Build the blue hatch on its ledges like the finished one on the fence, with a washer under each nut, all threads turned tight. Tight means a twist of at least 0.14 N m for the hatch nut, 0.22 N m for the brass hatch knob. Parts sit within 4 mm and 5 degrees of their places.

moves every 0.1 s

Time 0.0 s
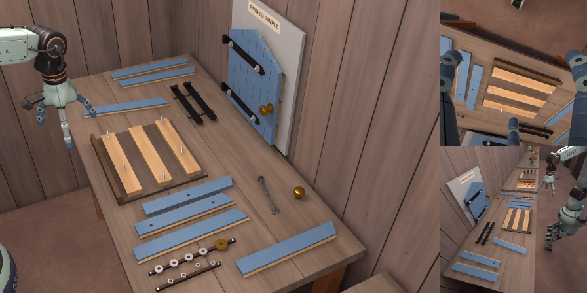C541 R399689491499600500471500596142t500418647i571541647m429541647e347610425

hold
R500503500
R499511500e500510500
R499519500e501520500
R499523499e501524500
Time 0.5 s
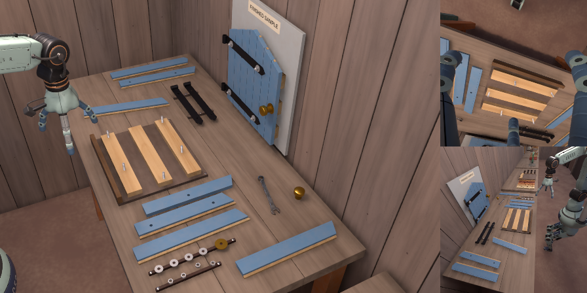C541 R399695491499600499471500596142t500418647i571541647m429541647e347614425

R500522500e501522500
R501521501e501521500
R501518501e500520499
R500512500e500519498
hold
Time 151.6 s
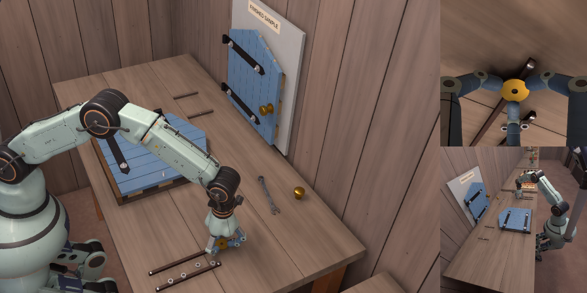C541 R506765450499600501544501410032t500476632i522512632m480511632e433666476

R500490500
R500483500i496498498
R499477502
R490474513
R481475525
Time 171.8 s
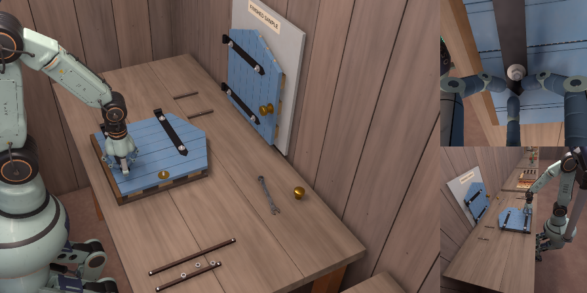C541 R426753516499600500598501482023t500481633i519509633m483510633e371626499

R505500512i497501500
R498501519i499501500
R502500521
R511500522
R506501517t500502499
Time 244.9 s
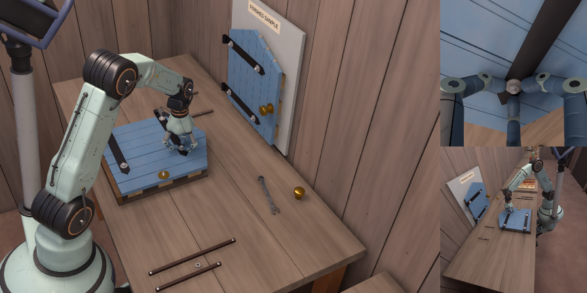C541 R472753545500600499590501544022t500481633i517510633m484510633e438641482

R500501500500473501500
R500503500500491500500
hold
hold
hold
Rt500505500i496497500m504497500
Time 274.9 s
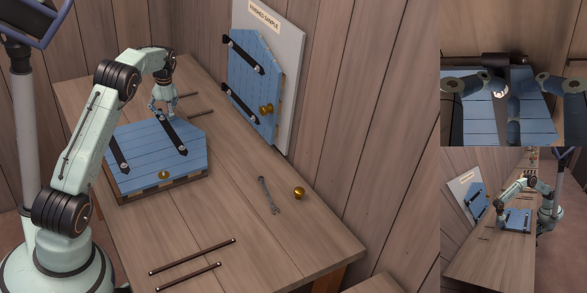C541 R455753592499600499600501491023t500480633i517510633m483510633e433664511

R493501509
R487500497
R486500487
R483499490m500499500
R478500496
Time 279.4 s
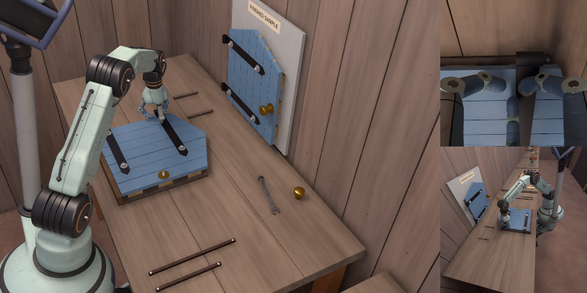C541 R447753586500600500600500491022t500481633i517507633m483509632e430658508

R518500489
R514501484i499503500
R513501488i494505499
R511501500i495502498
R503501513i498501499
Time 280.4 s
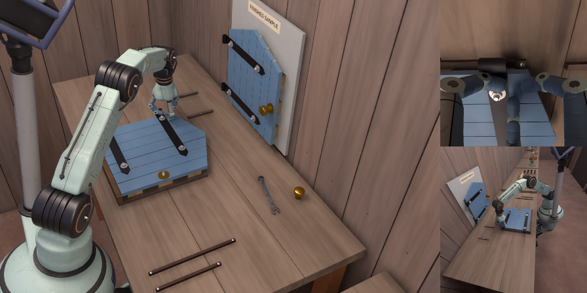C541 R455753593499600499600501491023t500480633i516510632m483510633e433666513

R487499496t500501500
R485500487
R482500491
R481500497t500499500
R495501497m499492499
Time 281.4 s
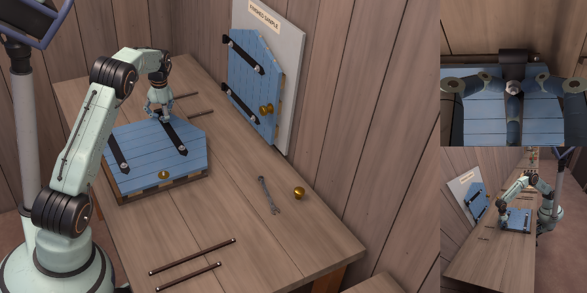C541 R450753588499600499600500491022t500481632i516510632m483509632e432661509

R500500500500497500500
R500500500500482500500
R500500500500466500500
R500500500500459500500
R500500500500461500500
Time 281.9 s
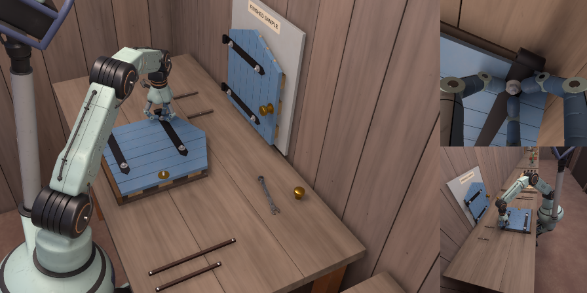C541 R451753588500600499591501540022t500481632i516510632m483510632e432661509

R500500500500475500500
R500501500
Ri501499501
Ri502498501
Rt500505500i498496501m504498500
Ri497496500
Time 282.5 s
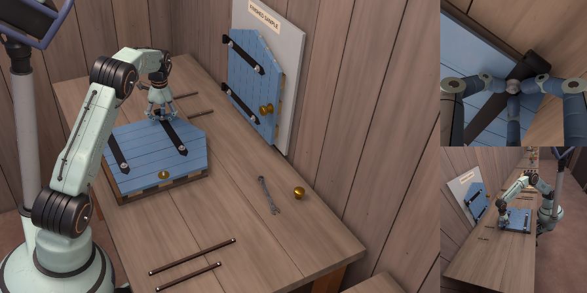C541 R451753588500600500585501553021t500481632i515510632m484509632e432660509

Rm504498500
Rt500504500i496497500m504497500
Rt500504500i496498500m504497500
Rt500504500i496498500m504497500
Rt500500499i499500499m501500499
R500501500t500507494i490494491m511494491
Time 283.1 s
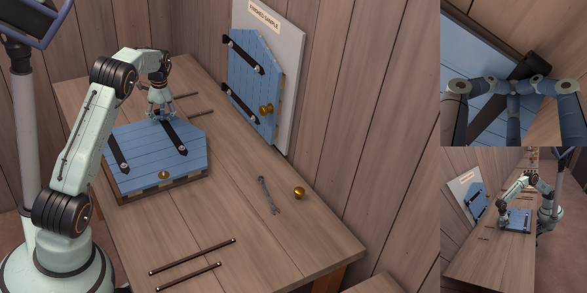C541 R450754588500600499585501553009t500487633i510506633m489506633e432661509

Rt500515487i480488480m520488480
Rt500519484i476486475m525486474
Ri476486474
Rt500519484i475486474m524485474
R500500500500502500500
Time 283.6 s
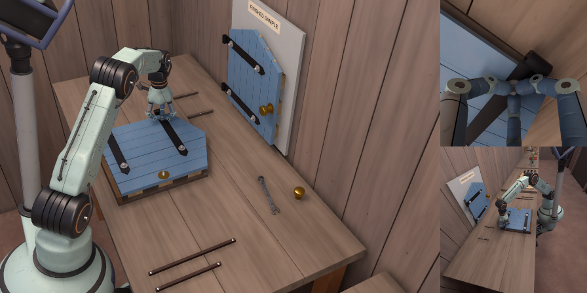C541 R451754588500600499585501553007t500488632i510505632m490507632e432661509

R500500500500512500500
R500500500500523500500
R500500500500528500500
R500500500500529500500
R500500500500529500500
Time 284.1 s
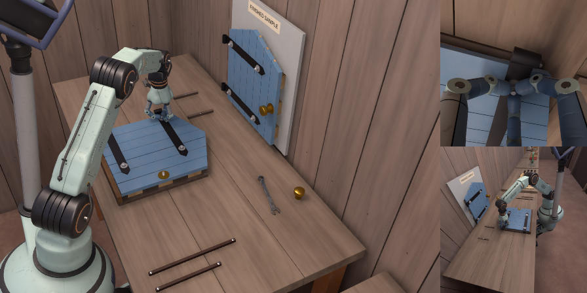C541 R451754588499600499599501515007t500488632i511505632m490507632e432661509

R500500500500529500500
R500500500500529500500
R500500500500529500500
R500500501500529499500
R500500501500529499500
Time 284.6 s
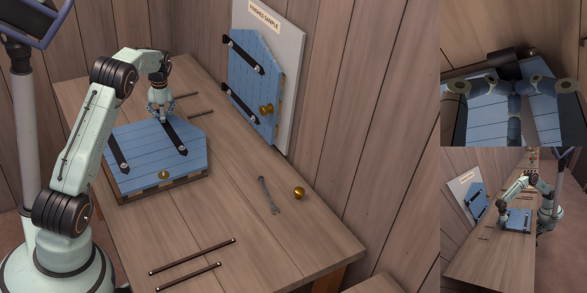C541 R451754588500600499592500461008t500488632i511505632m490507632e432661509

R500500501500529500500
R500500501500528501500t500515489i478489481m519486481
R500501501500518500500t500506496i491496494m507494494
Rt500499500i499501500m499499500
Rt500497499i501503499m497500499
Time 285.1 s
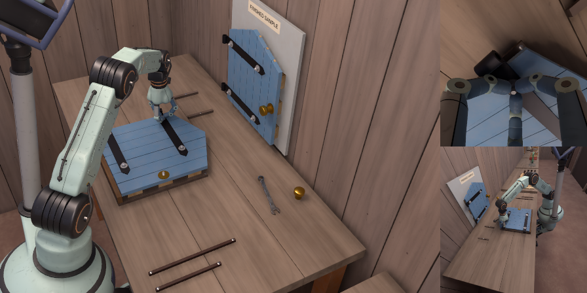C541 R451753588500600499572500430009t500488632i512504633m491509633e432660509

Rt500495499i504504499m495501499
R500501500t500493500i506505500m493501500
Rt500493501i504504500m493501500
Rt500493502m496500500
Rt500493502i500501500m499500500
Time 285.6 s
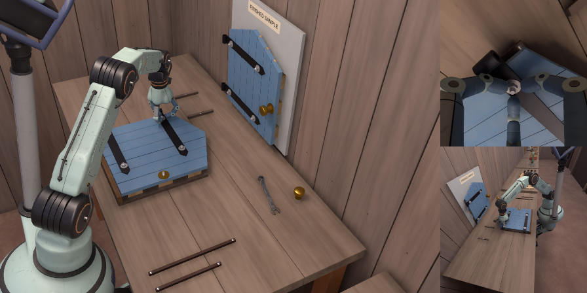C541 R451754587500600499572500430021t500483631i517509632m483510632e432660509

Rt500494503
Rt500494504i500500501
Rt500494504
Rt500494504
R499501502
R499495502
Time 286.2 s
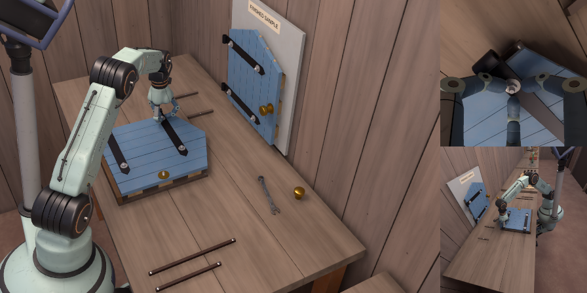C541 R451753587499600500572500430022t500481632i517510633m483510632e432660509

R500488501t500494503
R505476496500498500500t500499501
R514468489500496500500t500497499i506503500m494503501
R527477479500493499500t500491499i511506500m489506500
R538491471500489499500t500491499
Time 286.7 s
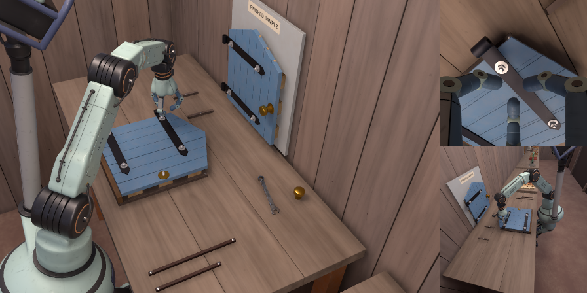C541 R457742583500600500576500435034t500473634i521512633m479512633e434655503

R543498467500486499500t500495499m493504500
R544500467500486499500
R544501467500486499500t500500499
R544502467500486499500
R544502467500486499500
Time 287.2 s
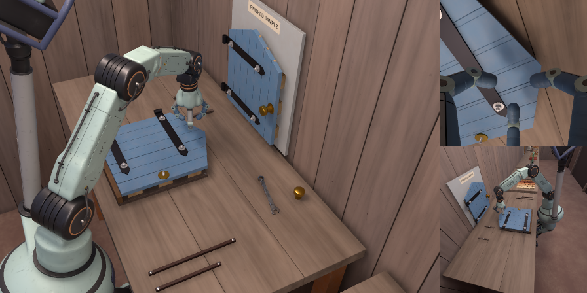C541 R481742565501600501590500457047t500468633i528516633m472516633e442650492

R543502467499486499500
R543502467499487498500
R543502467500487498500
R543502467500486498500
R543501467499486498500
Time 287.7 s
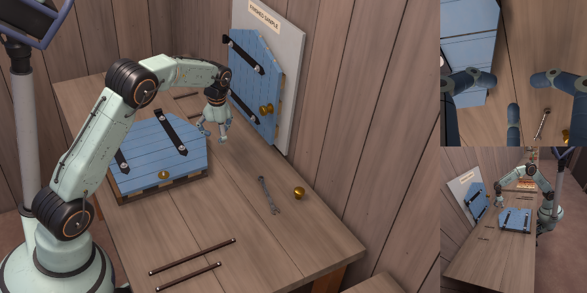C541 R505743547503600502598498482048t500468633i528516633m472516633e450650485

R543501467499486499500
R543502467500487499500
R543503467500487498500
R543502468499486498500
R543501468499486498500
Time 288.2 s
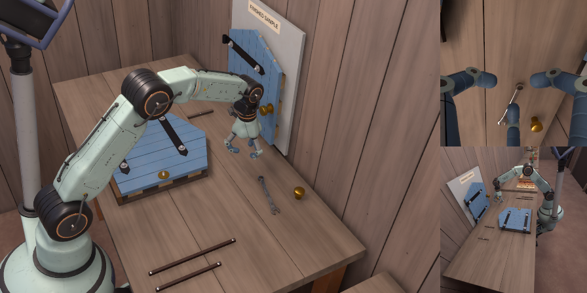C541 R530744528504600503600496509048t500468633i528516633m472516633e460654479

R543502467499487498500
R543502467499487498500
R543502467500486498500
R543503467500486499500
R542503468499487498500
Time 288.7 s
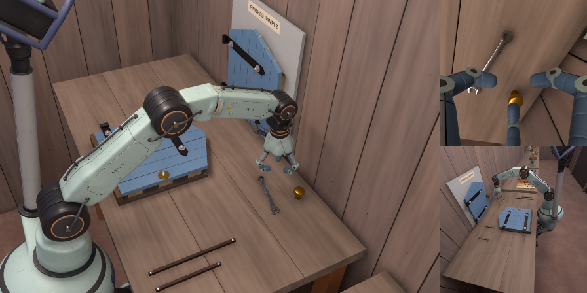C541 R554745510505600504594494534048t500468633i528516633m472516633e473664473

R540503470499488498500
R534504474499489498500
R521509484499493499500
R509512494
R502508499
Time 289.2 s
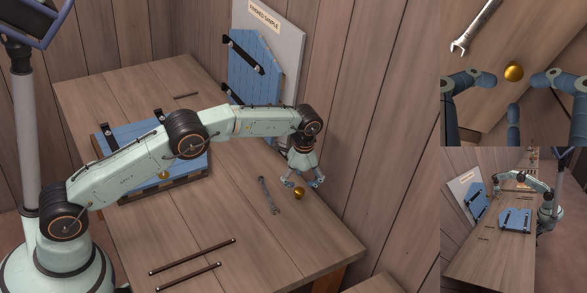C541 R569749499506600504587493549048t500468633i528516633m472516633e483677469

R500502500500500499500
hold
hold
R500504501
R500509501
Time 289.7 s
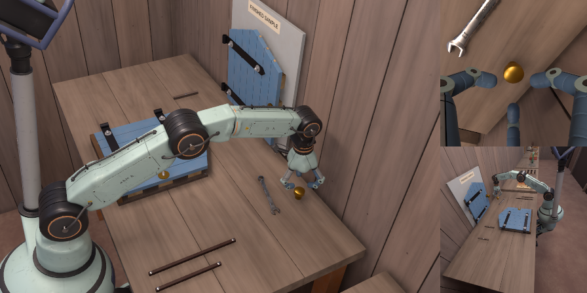C541 R569750499507600504587492549048t500468633i528516633m472516633e483677469

R501517501
R502522501
R502520501
R501515500
R500511500
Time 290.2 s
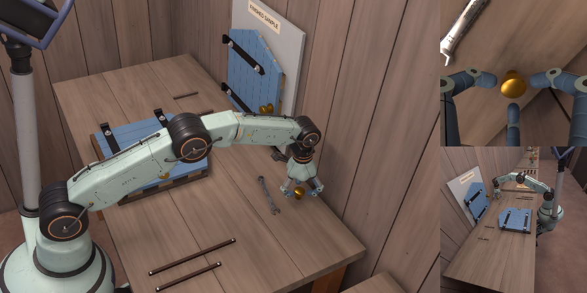C541 R570760500507600504587492549048t500468633i528516633m472516633e485680470

R501508500
R501505501
hold
hold
Rt500505500i495497500m505497500
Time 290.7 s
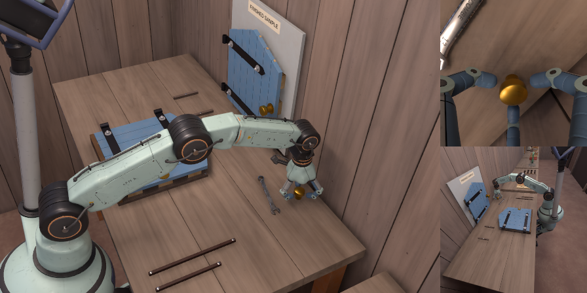C541 R570762500507600504587492549048t500468633i528516633m472516633e485681470

Rt500511500i490494500m510494500
hold
Rt500506500i495497500m505498500
Rt500500499i498499498m502499498
Rt500502497i495497496m505497496
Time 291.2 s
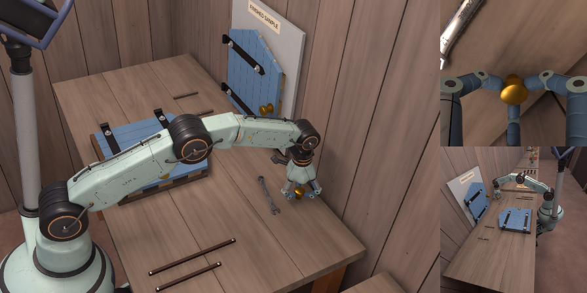C541 R570762500507600504587492549032t500476633i521512633m479512633e485681470

Rt500504497i493496495m507496495
hold
R500499500i494497497m506497497
R500495500
R500490500
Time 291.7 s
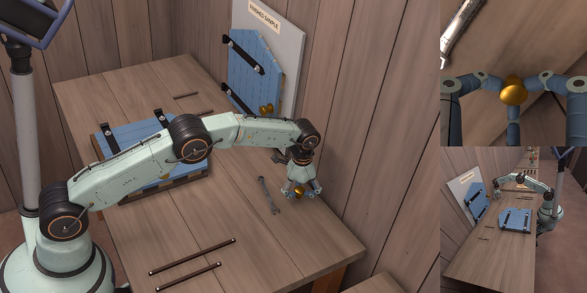C541 R570761500507600504587492549031t500476632i520511632m480512632e485681470

R499484499
R496478500500499500500
R485475501500495501500i493497497m506496497
R471475503500491501500t500505497i492496496m507495496
R458481505500487500500t500506496i492495495m508495495
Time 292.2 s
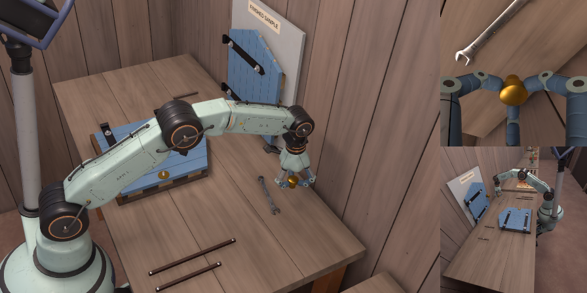C541 R561749501507600505582492557030t500476632i520511632m479511632e479670469

R450489506499484501500t500506497
R447493506499482501500
R447494506500482501500m508496496
R447493506500483501500
R448493506499483501500
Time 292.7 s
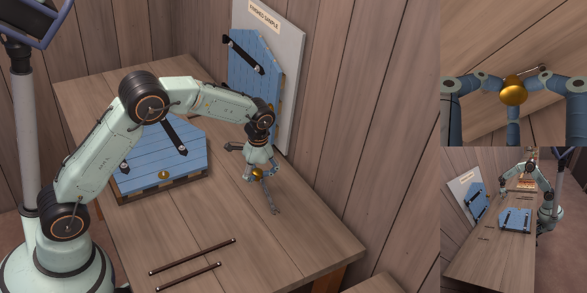C541 R535745503505600506561492579030t500476632i520511632m480511632e459648467

R447494507499482501500
R447494506500483502500
R448493506500483502500
R448493506500483501500
R448494507500483501500
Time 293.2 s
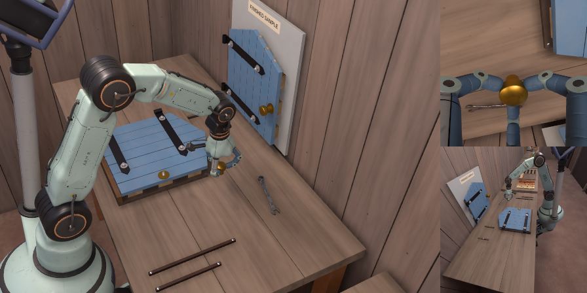C541 R502742507502600507529493595030t500477632i520511632m480511632e441635462

R447494507500482501500
R448493507500482501500
R448493506500483501500
R448494506501483501500
R448494507501483501500
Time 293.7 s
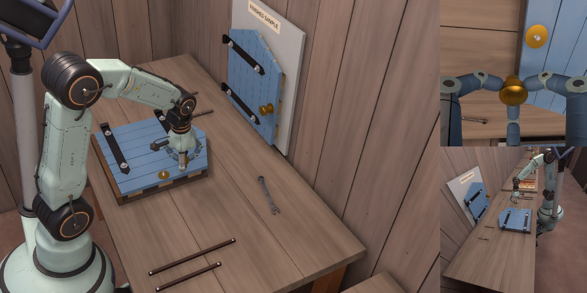C541 R476739510500600508499492600030t500477632i520511632m480511632e425628454

R453497507501485501500
R461502506500487501500
R478508504500492501500
R492511502
R498507500
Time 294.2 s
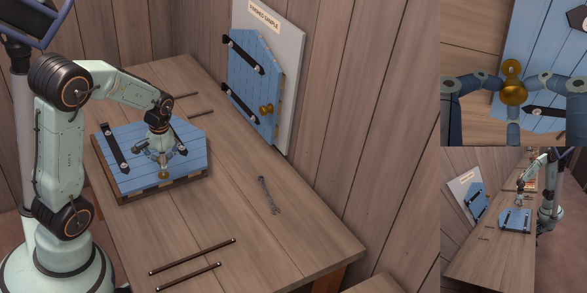C541 R459742512498600508480492598030t500477632i520511632m480511632e420627450

hold
hold
hold
R501505501499500500500
R501509501498500500500
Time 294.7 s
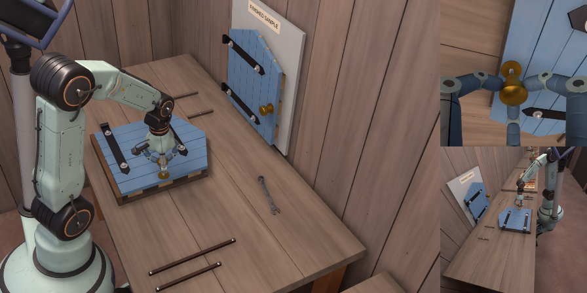C541 R459743512498600507480493598030t500477632i520511632m480511632e421627451

R500511500498500500500
R500511500498500500500
R500509500
R500506500
R500505500
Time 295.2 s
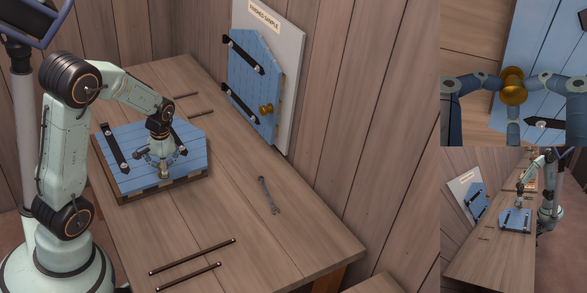C541 R459748512498600505480495598030t500477632i520511632m480511632e423628455

R500505500500501500500
R500503500500508500500
R500501500500515500500
R500501500500517500500t500506497i492496496m507495497
R500501500500518500500
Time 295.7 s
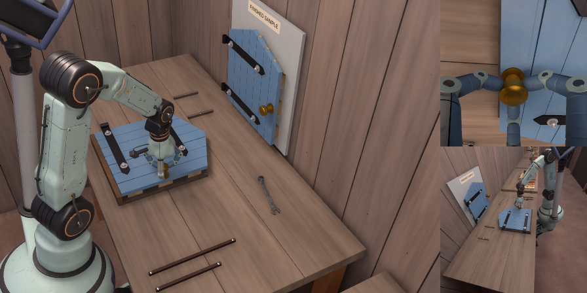C541 R459749512499600505501495600030t500476632i520511632m480511632e424628455

R500501500500518500500
R500501500500518500500
R500501501500518500500
R500501501500518500500
R500501500500518500500
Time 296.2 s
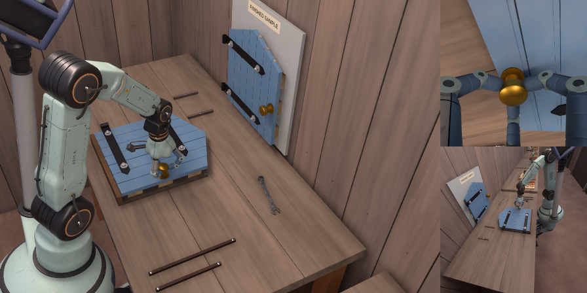C541 R459749512501600505532495595030t500476632i520511632m480511632e423628455

R500500500500518500500
R500500501500517500500
R500501501500516500500t500505497i494497497m505496497
R500501501500510500500t500502499i498499499m502499499
Rt500499500i501501500m499501500
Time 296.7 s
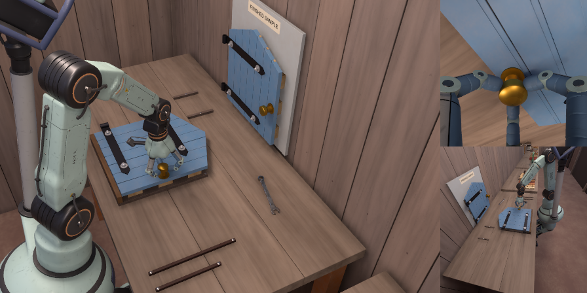C541 R459749512503600504558495581031t500476632i520511632m479511632e423628455

Rt500497500i503502500m498502500
Rt500495500i504503500m496503500
Rt500493500i506504500m494504500
hold
Rt500498501m497502501
